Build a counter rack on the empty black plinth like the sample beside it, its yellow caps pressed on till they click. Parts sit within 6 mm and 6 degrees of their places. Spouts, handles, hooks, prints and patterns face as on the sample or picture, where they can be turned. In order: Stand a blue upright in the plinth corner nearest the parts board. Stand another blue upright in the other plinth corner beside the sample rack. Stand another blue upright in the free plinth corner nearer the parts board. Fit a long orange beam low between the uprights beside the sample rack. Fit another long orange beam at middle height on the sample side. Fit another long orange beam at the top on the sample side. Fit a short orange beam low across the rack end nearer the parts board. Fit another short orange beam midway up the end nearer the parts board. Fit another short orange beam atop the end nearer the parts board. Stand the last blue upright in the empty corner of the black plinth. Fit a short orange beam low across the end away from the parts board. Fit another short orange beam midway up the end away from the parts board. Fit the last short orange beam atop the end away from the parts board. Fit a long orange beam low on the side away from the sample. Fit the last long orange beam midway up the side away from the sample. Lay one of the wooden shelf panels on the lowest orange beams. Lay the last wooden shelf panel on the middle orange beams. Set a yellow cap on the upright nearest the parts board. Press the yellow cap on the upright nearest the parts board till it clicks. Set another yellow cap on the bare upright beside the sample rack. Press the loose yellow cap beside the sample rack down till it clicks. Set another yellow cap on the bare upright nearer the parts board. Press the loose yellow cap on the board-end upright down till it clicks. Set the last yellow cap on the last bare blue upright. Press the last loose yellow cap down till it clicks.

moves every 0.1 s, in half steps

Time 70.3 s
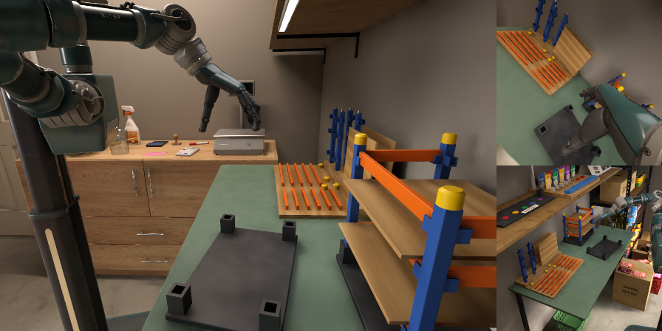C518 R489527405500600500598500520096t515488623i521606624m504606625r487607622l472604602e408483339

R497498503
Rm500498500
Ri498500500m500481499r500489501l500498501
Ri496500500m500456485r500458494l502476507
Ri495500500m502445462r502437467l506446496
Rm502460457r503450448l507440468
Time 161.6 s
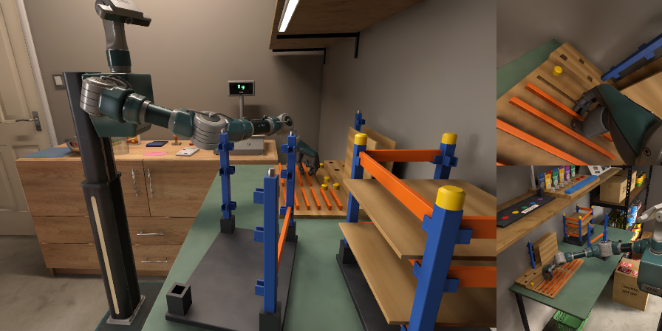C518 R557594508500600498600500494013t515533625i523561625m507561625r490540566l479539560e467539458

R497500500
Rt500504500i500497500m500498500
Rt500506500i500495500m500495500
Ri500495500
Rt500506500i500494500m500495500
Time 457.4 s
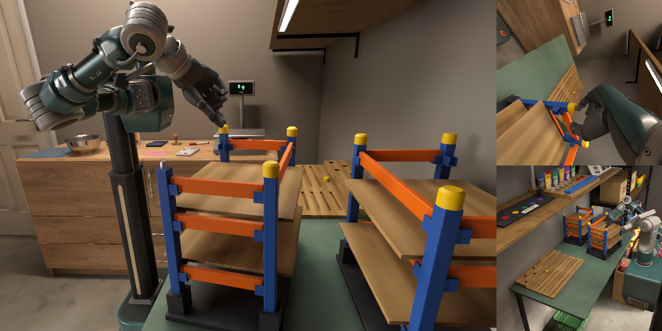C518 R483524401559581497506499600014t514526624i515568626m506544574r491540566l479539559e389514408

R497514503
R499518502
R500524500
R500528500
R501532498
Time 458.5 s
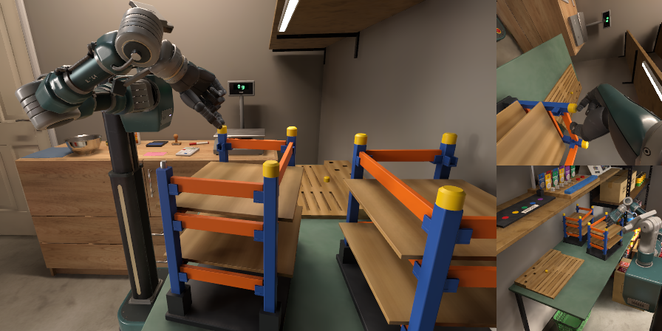C518 R482524402561579499506497600014t514526624i515567625m506544574r491540566l479539559e387514408

R506520500i501500501
R506506500
R504488501
R503476503
R503470505
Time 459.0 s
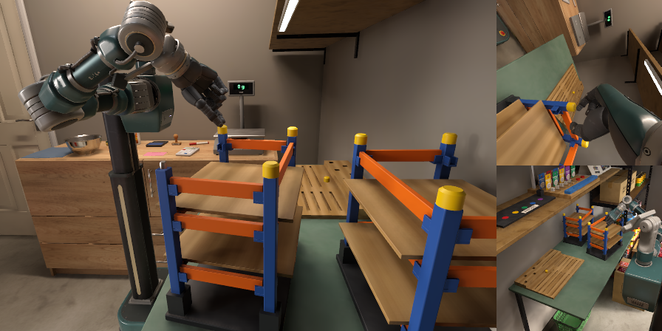C518 R483523400559581498506499600014t514526624i516568626m506544574r491540566l479539559e390514408

R499476507
hold
hold
hold
R506500511
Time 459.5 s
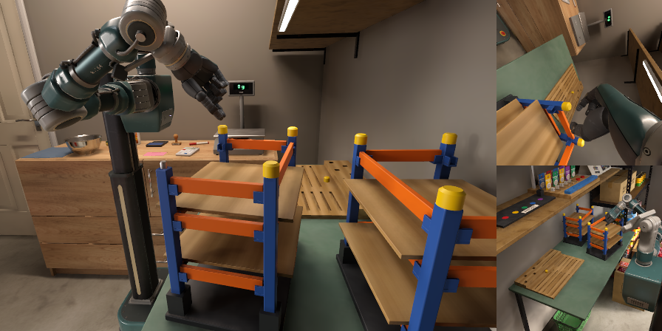C518 R483520401558581497506500600014t514526624i516568626m506544574r491540566l479539559e391513408

R517500523500502500500
R534508543
R549518556501504498500
R563532568501504498500
R569542576500506500500
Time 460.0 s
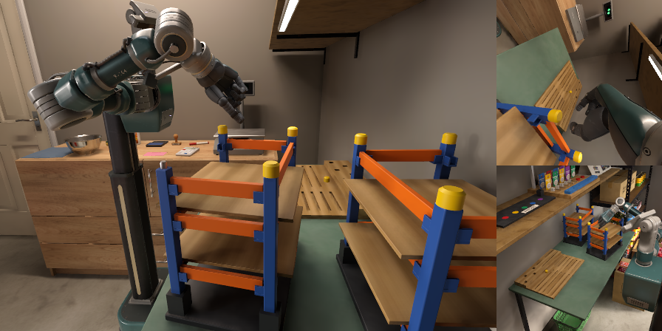C518 R495525413558581496509499600014t514526624i516568626m506544574r491540566l479539559e395513407

R572550579500506500500
R571552577
R569554576500504497500
R568556575500504497500
R562552569498504499500e548504502
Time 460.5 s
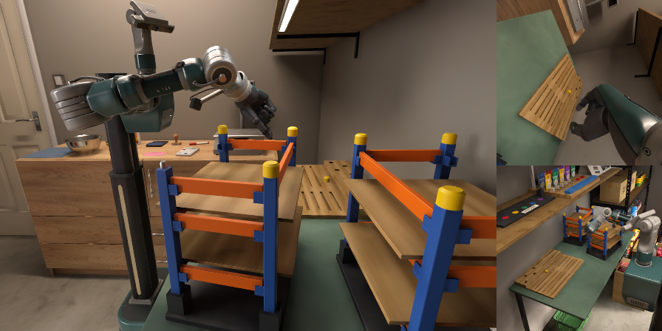C518 R514539432558581493513500599014t514526624i516568626m506544574r491540566l479539559e406514407

R557546563500504500500e550504504
R543538551e541504504
R531530538501502498500e531506503
R525520529500502497500e524506505
R526520534498502499500e530504505
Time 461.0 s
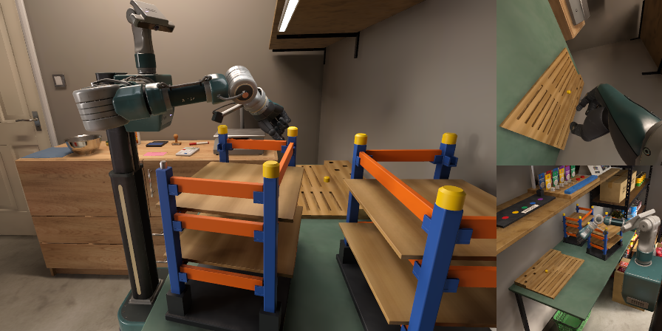C518 R525548442558581491516500599014t514526624i516568626m506544574r491540566l479539559e416515409

R540528548498502499500
R555538561500504500500
R565546572500504500500
R569548576
R569548579498504499500
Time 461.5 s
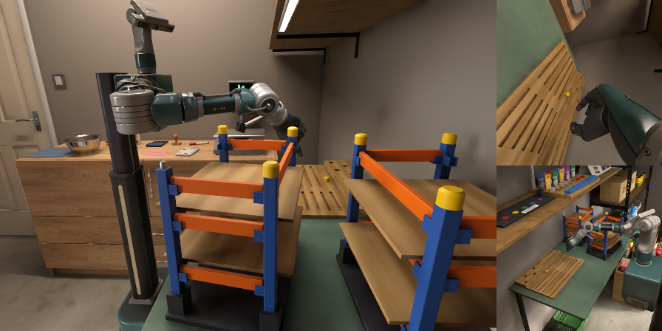C518 R541559459557581489518500598014t514526624i516568626m506544574r491540566l479539559e432518414

R569548579e579512540
R568548577500504500500
R568548575
R565550572500504497500
R562550569500504497500
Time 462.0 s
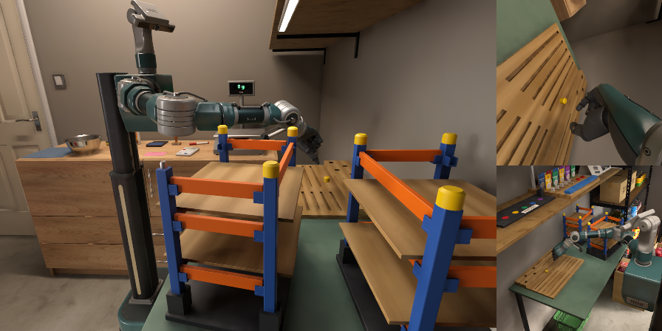C518 R559572477557581487521501598014t514526624i516568626m506544574r491540566l479539559e453523426

R557550565
R554550560498502499500
R545552552498502499500
R536550541
R520538526500502500500e524518537
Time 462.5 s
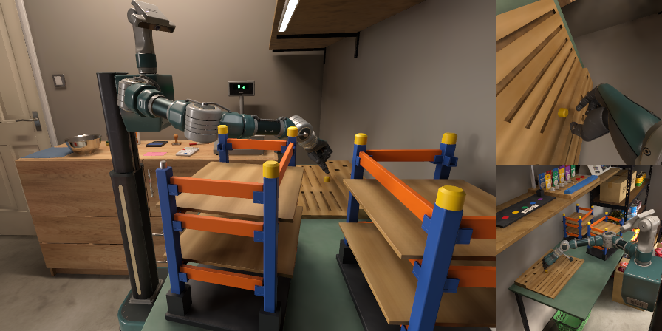C518 R572586490557581486523501597014t514526624i516568626m506544574r491540566l479539559e466530441

R508524512
R500510506
hold
hold
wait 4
R496504502
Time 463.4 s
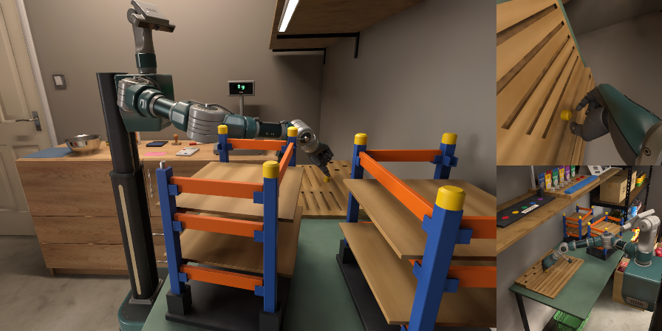C518 R573588491557581485523501597014t514526624i516568626m506544574r491540566l479539559e468531444

R499512502
R499520502500500497500
R497524503
R497520503
R497514503
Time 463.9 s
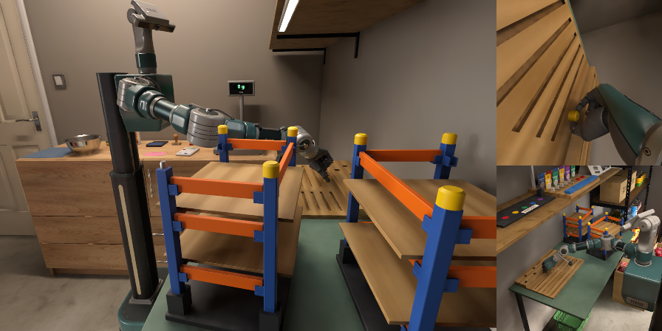C518 R573594491557581486523501597014t514526624i516568626m506544574r491540566l479539559e468535445

hold
hold
Ri499500499
Rt501505500i500493500
Ri500494500
Rt500505500i500495500
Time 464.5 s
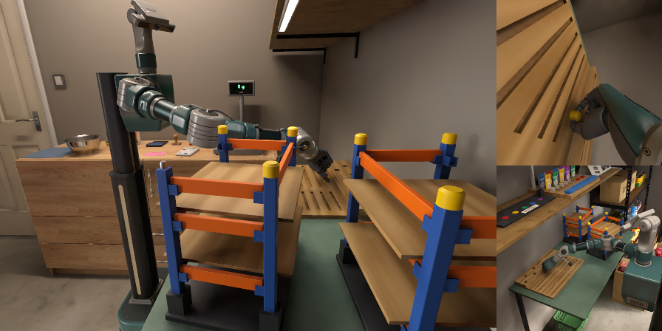C518 R573594491557581486523501597009t515529625i515563626m506544574r491540566l479539559e468535445

Rt500501500i500497499
Rt501504499i501494498m500500498r500500498l500500499
Rm500500497r500500497l500500498
Rt501506499m500500497l500500497
Rt500505499m500500497r500500497
Rm500500497l500501498
